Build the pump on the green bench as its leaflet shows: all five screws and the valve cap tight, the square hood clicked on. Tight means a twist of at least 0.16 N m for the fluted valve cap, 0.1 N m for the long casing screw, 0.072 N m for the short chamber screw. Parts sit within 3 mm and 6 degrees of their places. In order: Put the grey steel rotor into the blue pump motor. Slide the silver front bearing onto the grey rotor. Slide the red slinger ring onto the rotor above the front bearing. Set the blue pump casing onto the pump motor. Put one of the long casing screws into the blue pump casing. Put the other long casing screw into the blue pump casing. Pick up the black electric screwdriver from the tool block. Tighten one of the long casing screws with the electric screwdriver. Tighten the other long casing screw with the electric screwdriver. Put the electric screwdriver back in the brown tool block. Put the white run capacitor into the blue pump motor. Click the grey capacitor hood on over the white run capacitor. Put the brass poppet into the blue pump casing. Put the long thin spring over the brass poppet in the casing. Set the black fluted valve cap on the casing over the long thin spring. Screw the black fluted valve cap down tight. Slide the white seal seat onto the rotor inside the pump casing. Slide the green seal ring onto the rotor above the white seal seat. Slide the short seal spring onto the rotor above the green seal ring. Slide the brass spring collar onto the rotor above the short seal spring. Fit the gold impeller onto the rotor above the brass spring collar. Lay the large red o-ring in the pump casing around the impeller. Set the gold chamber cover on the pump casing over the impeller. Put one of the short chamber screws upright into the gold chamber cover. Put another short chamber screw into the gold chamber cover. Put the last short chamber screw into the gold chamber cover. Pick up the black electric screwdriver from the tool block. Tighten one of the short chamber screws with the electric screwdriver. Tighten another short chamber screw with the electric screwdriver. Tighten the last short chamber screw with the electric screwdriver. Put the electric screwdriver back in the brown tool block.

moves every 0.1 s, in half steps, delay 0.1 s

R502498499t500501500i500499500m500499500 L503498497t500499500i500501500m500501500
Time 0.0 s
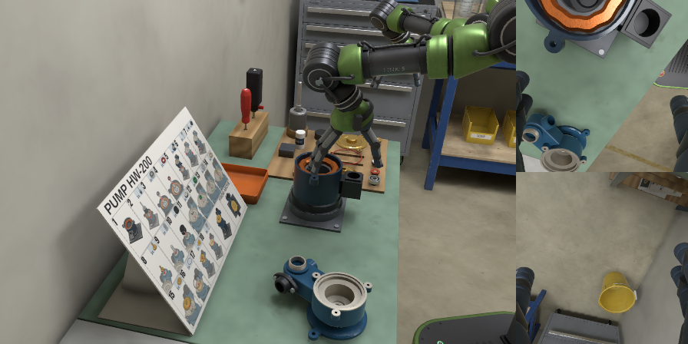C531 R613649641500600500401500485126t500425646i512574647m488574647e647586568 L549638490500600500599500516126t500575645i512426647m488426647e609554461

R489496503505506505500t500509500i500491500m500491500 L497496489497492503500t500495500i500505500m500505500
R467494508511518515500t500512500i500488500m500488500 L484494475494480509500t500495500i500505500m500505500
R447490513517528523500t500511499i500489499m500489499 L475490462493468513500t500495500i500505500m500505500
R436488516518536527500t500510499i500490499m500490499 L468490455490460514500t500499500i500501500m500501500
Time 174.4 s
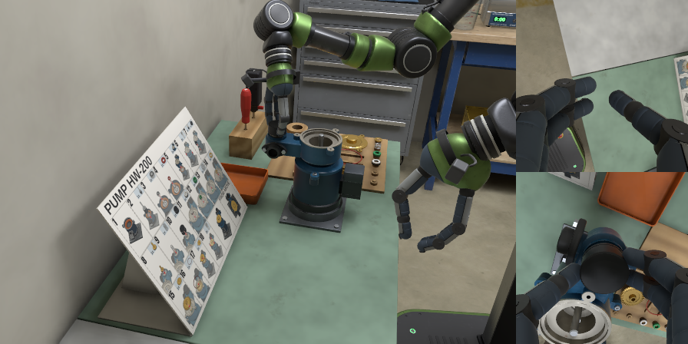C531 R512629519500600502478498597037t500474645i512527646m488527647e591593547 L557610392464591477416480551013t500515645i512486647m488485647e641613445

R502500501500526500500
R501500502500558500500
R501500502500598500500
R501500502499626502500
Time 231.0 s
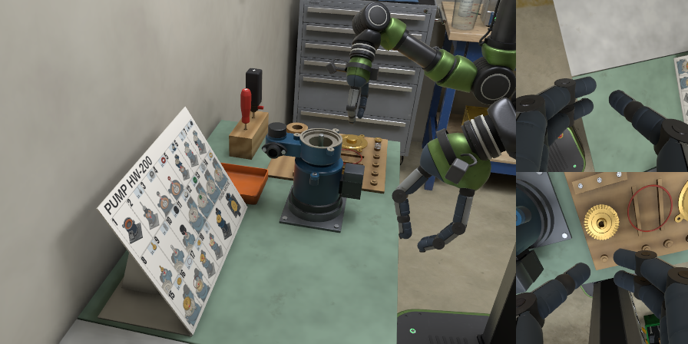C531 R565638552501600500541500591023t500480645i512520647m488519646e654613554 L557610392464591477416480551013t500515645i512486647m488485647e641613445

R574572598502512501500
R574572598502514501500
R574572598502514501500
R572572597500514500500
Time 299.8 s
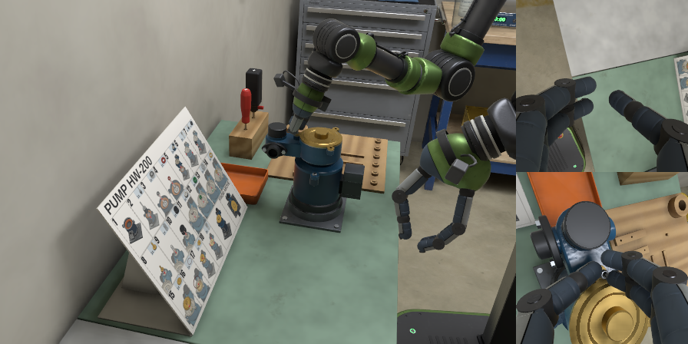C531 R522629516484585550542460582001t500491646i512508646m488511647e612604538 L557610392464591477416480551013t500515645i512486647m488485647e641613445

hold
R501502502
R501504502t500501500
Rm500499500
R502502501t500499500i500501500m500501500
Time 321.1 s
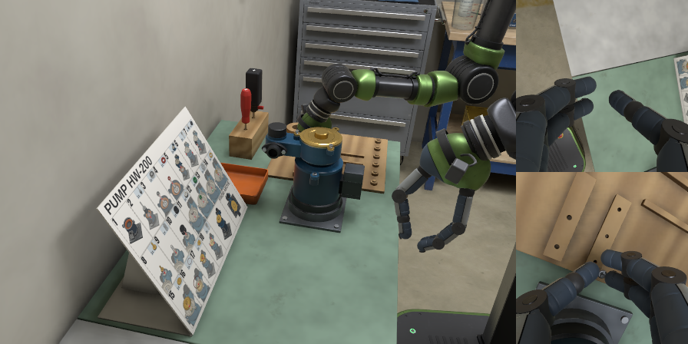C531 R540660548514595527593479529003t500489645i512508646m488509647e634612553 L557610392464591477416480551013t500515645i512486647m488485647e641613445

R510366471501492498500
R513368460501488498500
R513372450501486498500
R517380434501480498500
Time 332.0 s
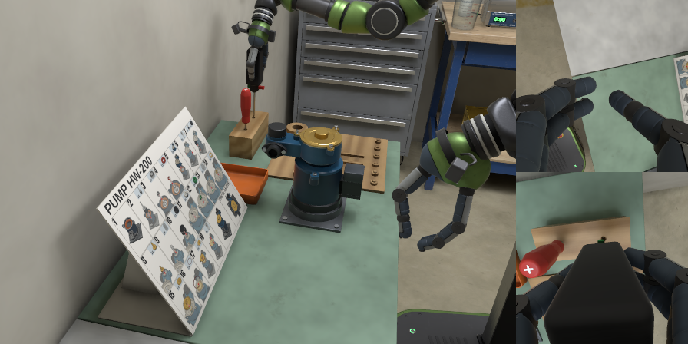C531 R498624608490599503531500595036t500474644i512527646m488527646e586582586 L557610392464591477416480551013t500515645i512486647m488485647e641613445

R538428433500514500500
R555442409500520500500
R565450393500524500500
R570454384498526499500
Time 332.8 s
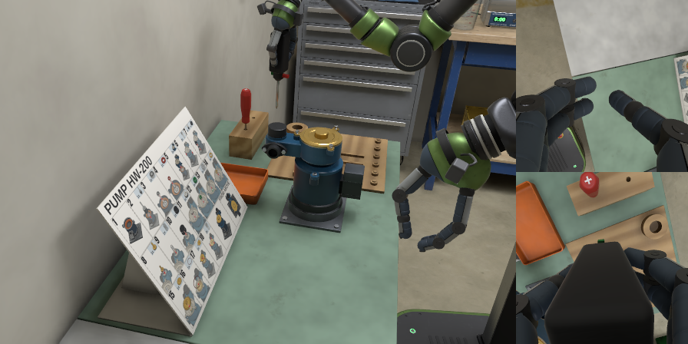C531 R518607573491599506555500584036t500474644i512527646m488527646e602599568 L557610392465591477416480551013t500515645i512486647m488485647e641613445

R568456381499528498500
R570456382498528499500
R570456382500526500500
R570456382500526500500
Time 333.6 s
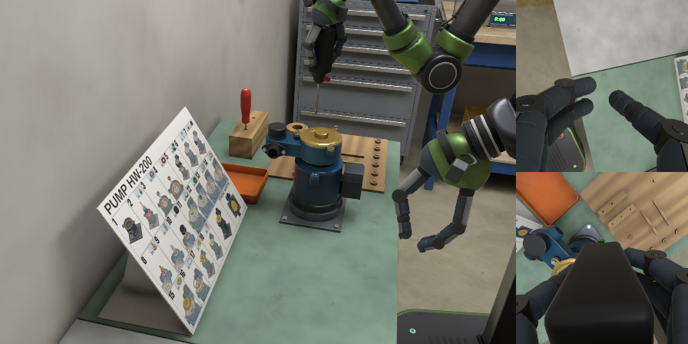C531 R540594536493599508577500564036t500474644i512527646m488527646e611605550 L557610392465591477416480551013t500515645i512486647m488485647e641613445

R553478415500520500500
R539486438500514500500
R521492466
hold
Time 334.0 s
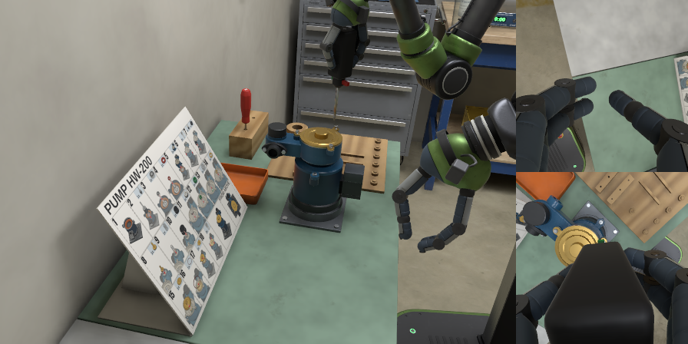C531 R547591523494599509583500556036t500474644i512527646m488527646e613606544 L557610392464591477416480551013t500515645i512486647m488485647e641613445

hold
hold
hold
hold
hold
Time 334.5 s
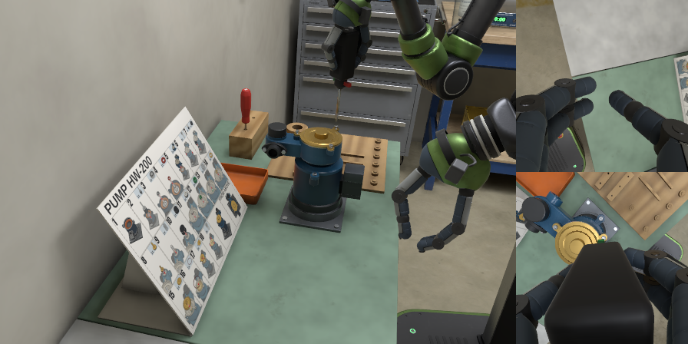C531 R547591523494599509583500556036t500474644i512527646m488527646e614606544 L557610392464591477416480551013t500515645i512486647m488485647e641613445

hold
R503498503
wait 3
R503498503
R503508503
R503518503499500498500
R503520503
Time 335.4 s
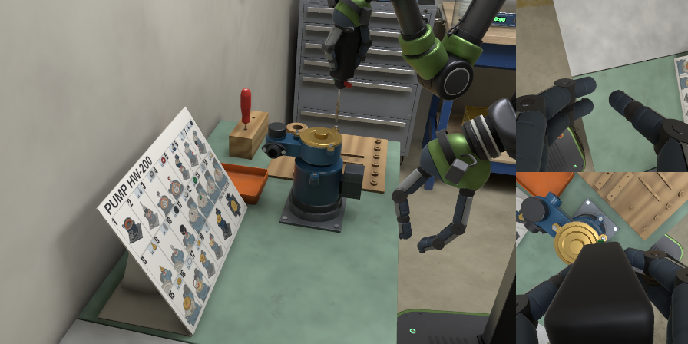C531 R547593523494599509583500556036t500474644i512527646m488527646e615606544 L557610392464591477416480551013t500515645i512486647m488485647e641613445

R503516503
R504512501
R504508501
R504510501
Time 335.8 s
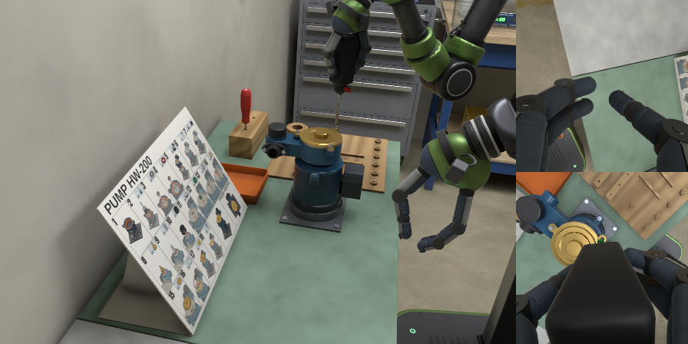C531 R547595523495600508583500556036t500474644i512527646m488527646e616607545 L557610392464591477416480551013t500515645i512486647m488485647e641613445

R501508502500502500500
R501508502
hold
hold
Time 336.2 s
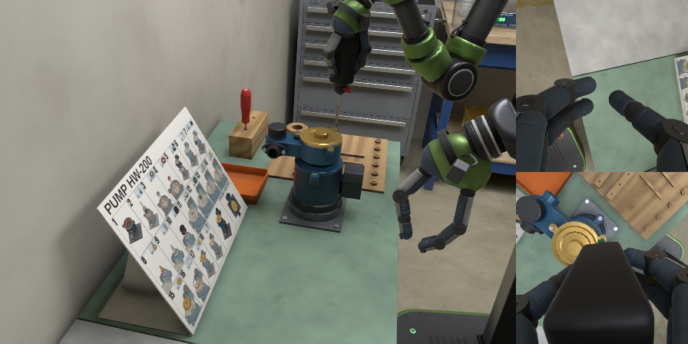C531 R547595523494600508583500555036t500474644i512527646m488527646e617607545 L557610392464591477416480551013t500515645i512486647m488485647e641613445

hold
R504508501
hold
hold
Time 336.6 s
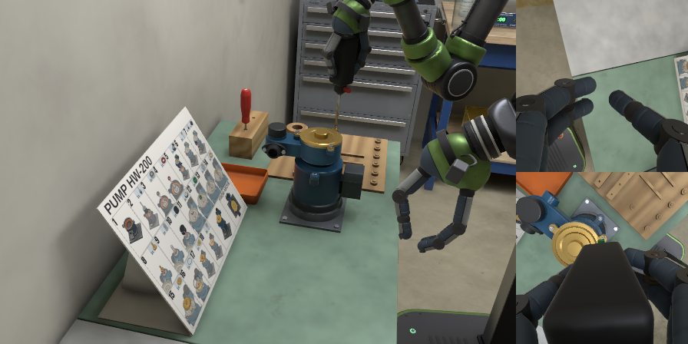C531 R547595523494600508583500555036t500474644i512527646m488527646e617607545 L557610392464591477416480551013t500515645i512486647m488485647e641613445

R503508503
hold
hold
R501510502500502500500t500521493m500481494
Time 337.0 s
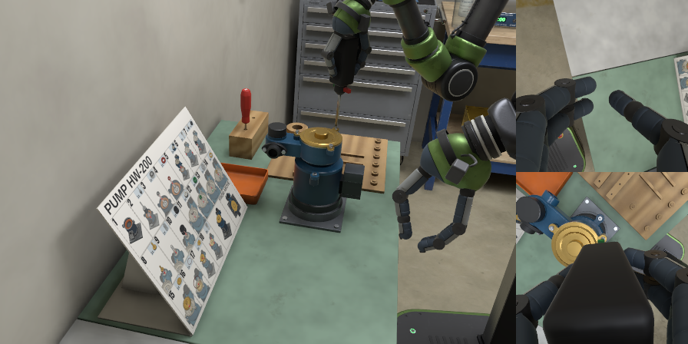C531 R547595523494600508583500555036t500474644i512527646m488527646e617607545 L557610392464591477416480551013t500515645i512486647m488485647e641613445

hold
R504508501
hold
hold
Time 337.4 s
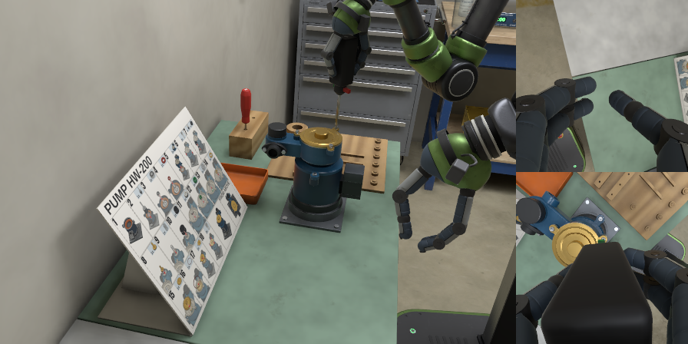C531 R547596523494599508584501555036t500474644i512526646m488527646e617607545 L557610392464591477416480551013t500515645i512486647m488485647e641613445

R501508502
hold
R503508503501502498500
hold
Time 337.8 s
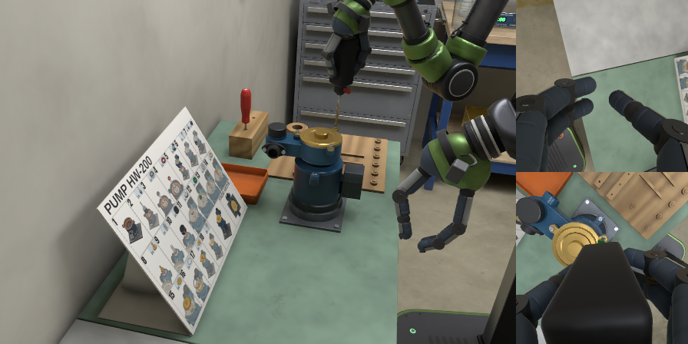C531 R547596523494599508584500554036t500474644i512526646m488527646e617607545 L557610392464591477416480551013t500515645i512486647m488485647e641613445

hold
hold
R504510501
hold
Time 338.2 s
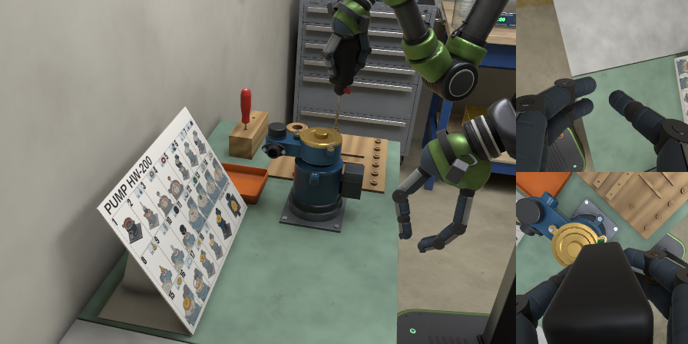C531 R547596523494599508584500554036t500474644i512526646m488527646e617607545 L557610392464591477416480551013t500515645i512486647m488485647e641613445

hold
R501508502
R501508502
hold
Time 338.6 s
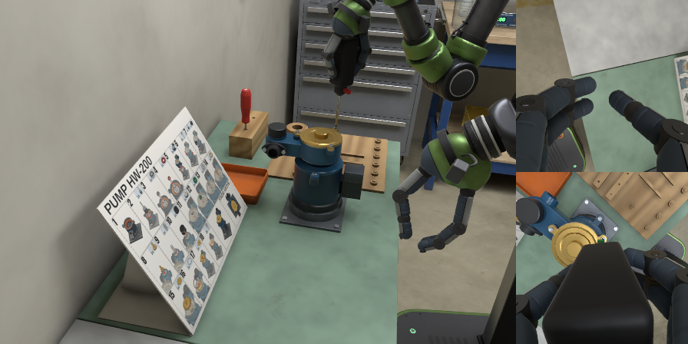C531 R547596523494599509584500554036t500474644i512526646m488527646e617607545 L557610392464591477416480551013t500515645i512486647m488485647e641613445

hold
R503510503500502500500
hold
R504508501
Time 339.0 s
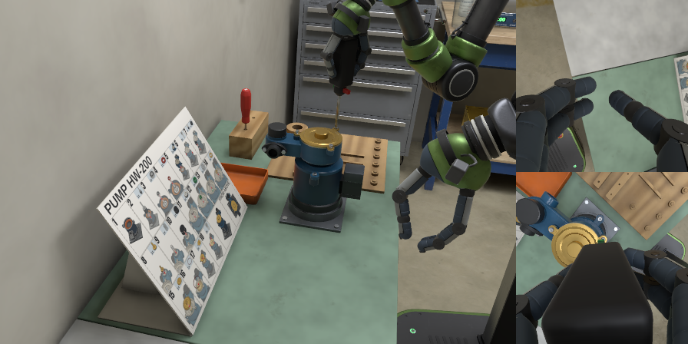C531 R547596523494599509585500553036t500474644i512526646m488527646e618607545 L557610392464591477416480551013t500515645i512486647m488485647e641613445

hold
hold
R503508503499502498500
R503510503
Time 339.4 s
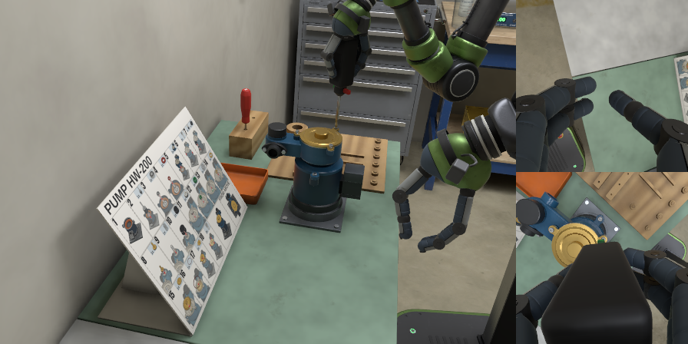C531 R547596523494599509584500554036t500474644i512526646m488527646e618607545 L557610392464591477416480551013t500515645i512486647m488485647e641613445

hold
hold
R503508503
hold
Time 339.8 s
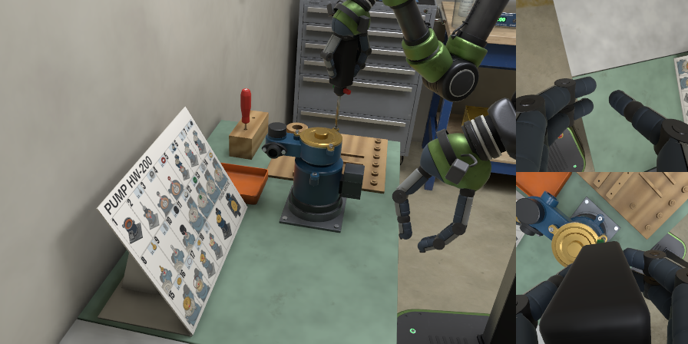C531 R547596523494600508584500554036t500473644i512526646m488527646e617607545 L557610392464591477416480551013t500515645i512486647m488485647e641613445

hold
R503510503
R503510503500506500500
hold
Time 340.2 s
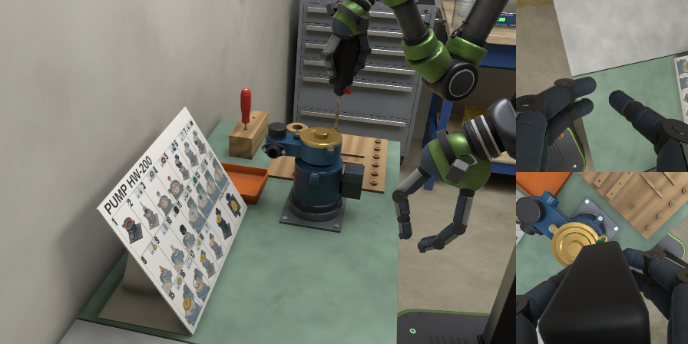C531 R547596523494600508584501554036t500473644i512526646m488527646e617607545 L557610392464591477416480551013t500515645i512486647m488485647e641613445

hold
R503508503501506498500
hold
R503510503
hold
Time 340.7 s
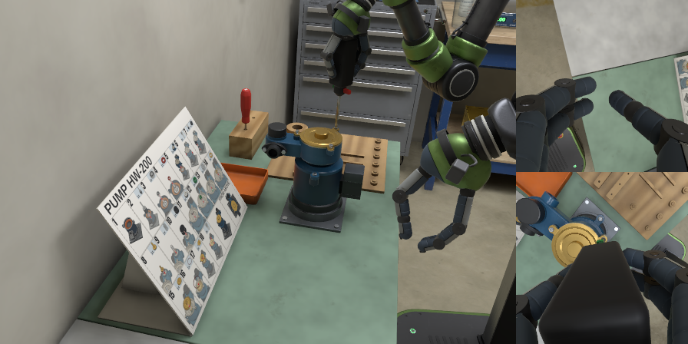C531 R547596523494599508584500554036t500473644i512526646m488527646e617607545 L557610392464591477416480551013t500515645i512486647m488485647e641613445

hold
hold
R503508503
hold
R503508503501506498500
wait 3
R503506503500496500500
R503502503500488500500
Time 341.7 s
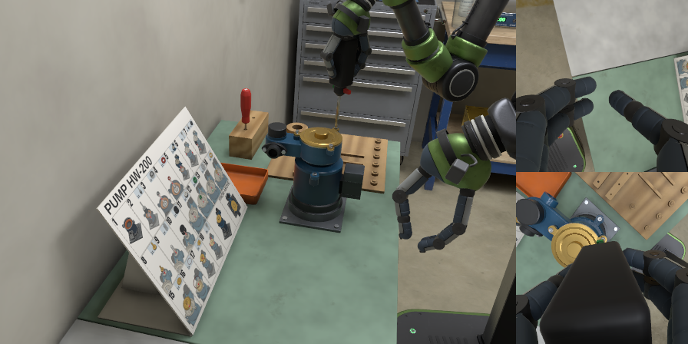C531 R547596523494599509584500554036t500474644i512526646m488527646e617607545 L557610392464591477416480551013t500515645i512486647m488485647e641613445

R503488503500488500500
R502476501
R501474490
R497478472500498500500
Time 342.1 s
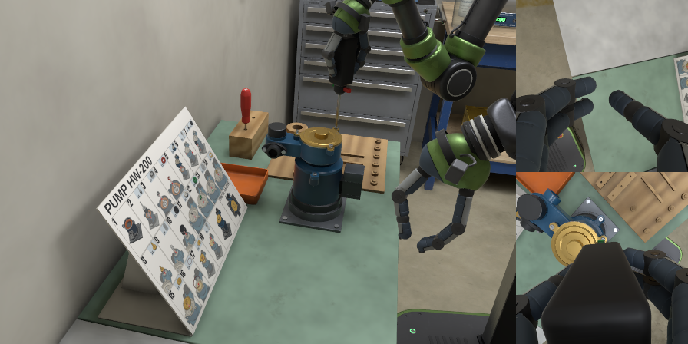C531 R547594523494599508581500559036t500473645i512526646m488527646e615606545 L556610392465591477416480551013t500515645i512486647m488485647e641613445

R492486444500496500500
R486490420500494500500
R480490404500492500500
R478494401500492500500
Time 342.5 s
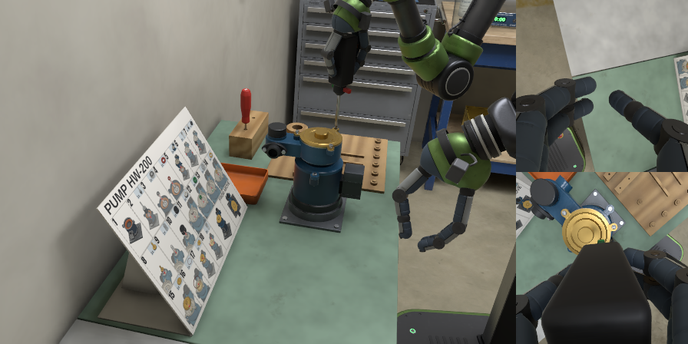C531 R544592509494599508579500562036t500473645i512526646m488527646e611604539 L557610392464591477416480551013t500515645i512486647m488485647e641613445

R482494419
R488496443499496502500
R495496470
hold
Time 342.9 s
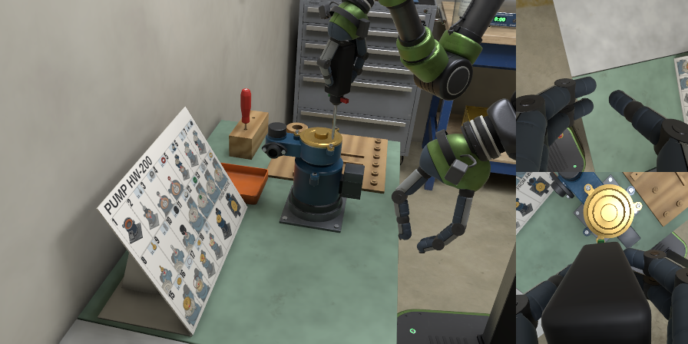C531 R541592500493599509577500564036t500473645i512526646m488527646e609601533 L557610392465591477416480551013t500515645i512486647m488485647e641613445

hold
R503496503498498499500
hold
hold
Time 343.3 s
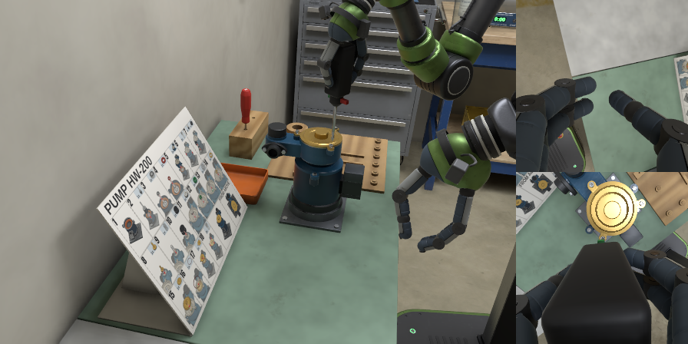C531 R541592499493599508577500564036t500473645i512526646m488527646e609601533 L557610392464591477416480551013t500515645i512486647m488485647e641613445

hold
R503504503
R503514503499500502500
R503520503
R501518502
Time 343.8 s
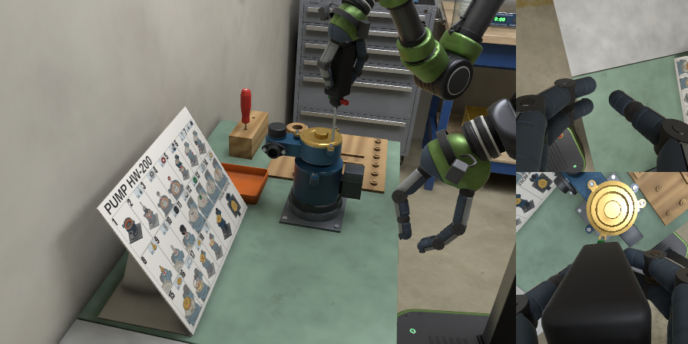C531 R541594499493599508577500564036t500473645i512526646m488527646e610602534 L557610392464591477416480551013t500515645i512486647m488485647e641613445

R501516502499502502500
R501514502
R503514503
hold
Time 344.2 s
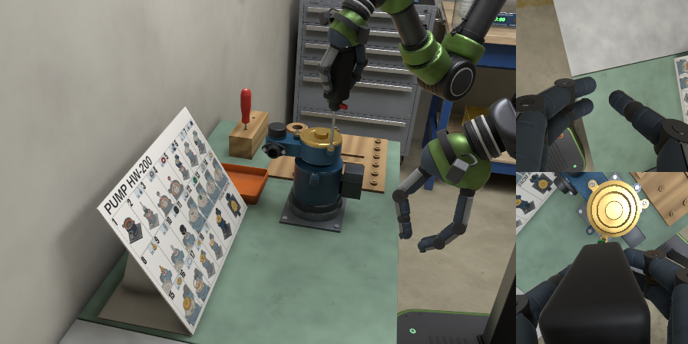C531 R541595499492599507577502564036t500473645i512526646m488527646e611603535 L557610392464591477416480551013t500515645i512486647m488485647e641613445

R501510502
hold
hold
hold
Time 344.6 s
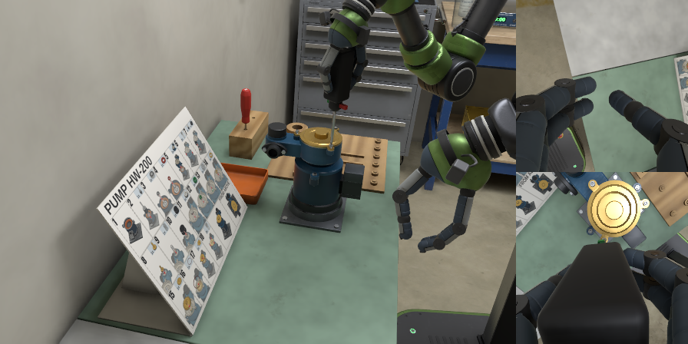C531 R541595499492599508577502564036t500473645i512526646m488527646e611603535 L557610392464591477416480551013t500515645i512486647m488485647e641613445

hold
hold
R503508503
R503508503499502498500
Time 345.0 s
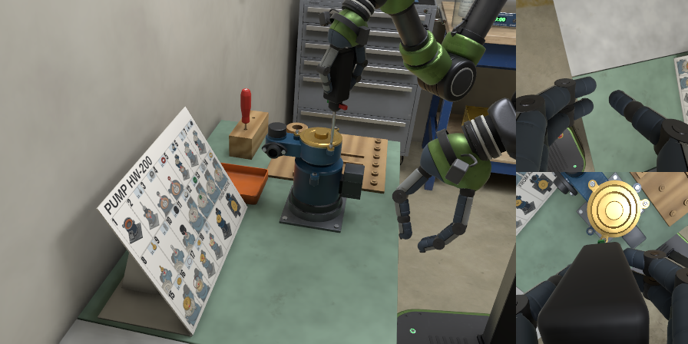C531 R541595499492599508577501564036t500473645i512526646m488527646e611603535 L557610392464591477416480551013t500515645i512486647m488485647e641613445

hold
R503508503500502500500
hold
R504510501
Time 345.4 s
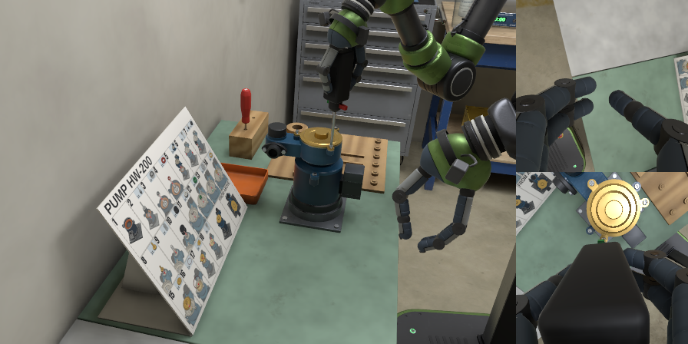C531 R541595499492599507578501563036t500473645i512526646m488527646e611603535 L557610392464591477416480551013t500515645i512486647m488485647e641613445

hold
hold
hold
hold
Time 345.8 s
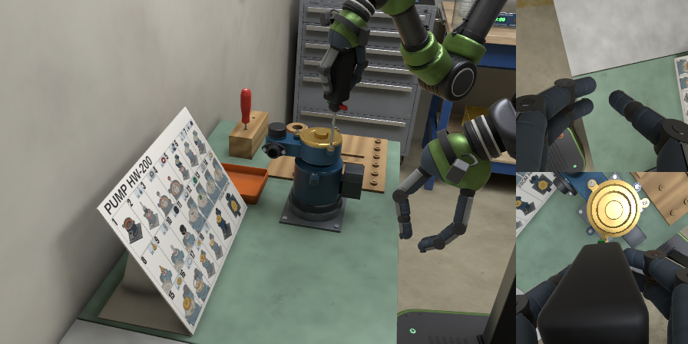C531 R541596499492599508578502563036t500473645i512526646m488527646e611603535 L557610392464591477416480551013t500515645i512486647m488485647e641613445

R503508503499502498500
hold
R503508503
R501510502
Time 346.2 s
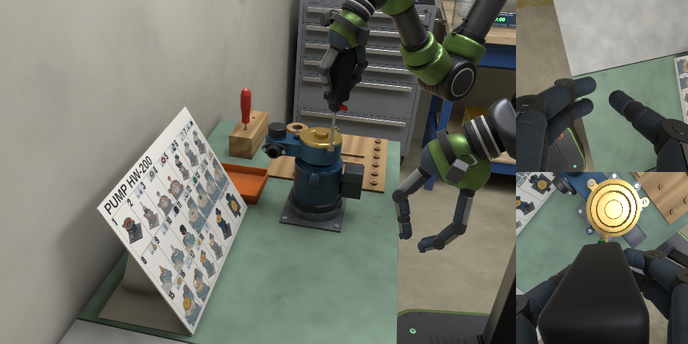C531 R541596499492599507578501562036t500473645i512526646m488527646e611603535 L557610392464591477416480551013t500515645i512486647m488485647e641613445

hold
R503508503
R503508503
R503508503500502500500
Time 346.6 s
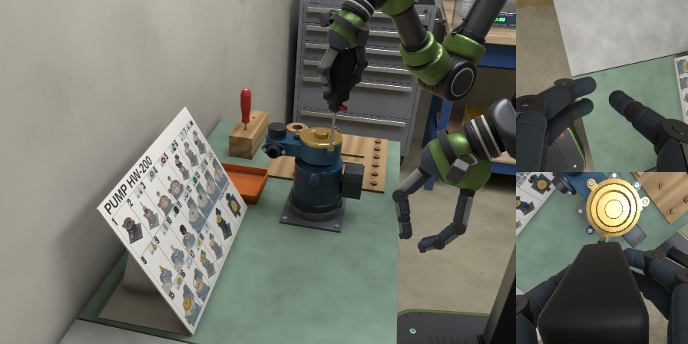C531 R541596499493599507578501562036t500473645i512526646m488527646e611603535 L557610392464591477416480551013t500515645i512486647m488485647e641613445

hold
hold
R503510503
hold
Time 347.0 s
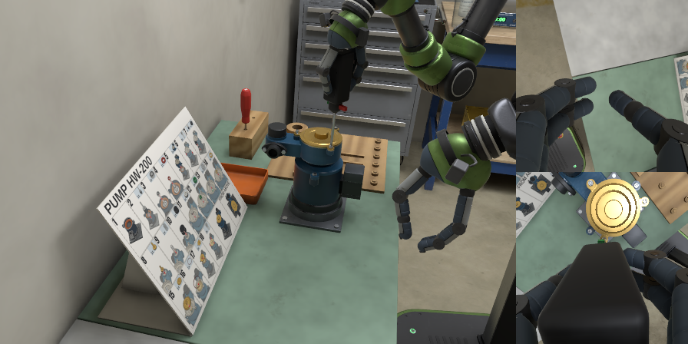C531 R541596499492599507579502562036t500473645i512526646m488527646e612603535 L557610392464591477416480551013t500515645i512486647m488485647e641613445

R501508502
hold
R501508502
hold
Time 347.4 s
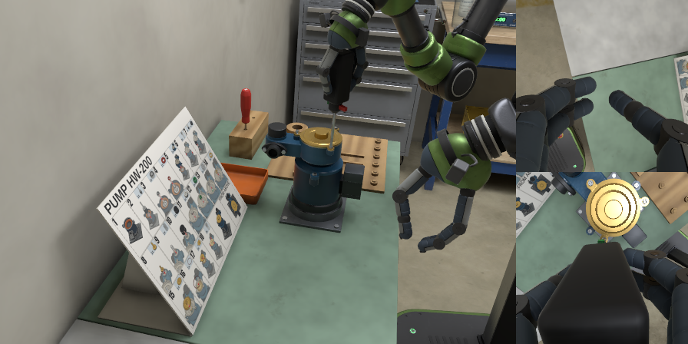C531 R541596499492599507579502562036t500473645i512526646m488527646e612603535 L557610392464591477416480551013t500515645i512486647m488485647e641613445

R503508503
R503508503500502500500
hold
hold
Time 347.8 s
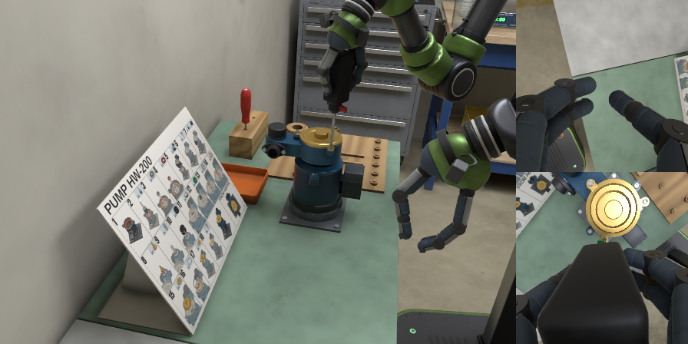C531 R541596499492599507579502561036t500473645i512526646m488527646e612603535 L557610392464591477416480551013t500515645i512486647m488485647e641613445

hold
R503510503
hold
hold
